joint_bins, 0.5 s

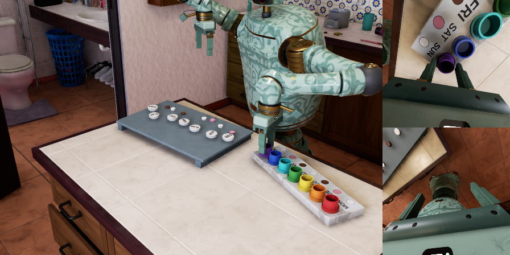R joints 138 33 -88 124 -91 110 -123, 354 -97 224, 0 0 -100, 0 -100 0, 110. L joints 90 100 -76 124 126 -107 1, 360 463 56, -1 0 -100, 84 55 -1, 45. Torso joints 204. Base. Camera 974 1478 701, -30 -84 -44, -94 34 -1

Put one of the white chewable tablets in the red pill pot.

128 128 128 128 128 128 128 255 127 103 160 141 161 90 187 79 128 128 128 128
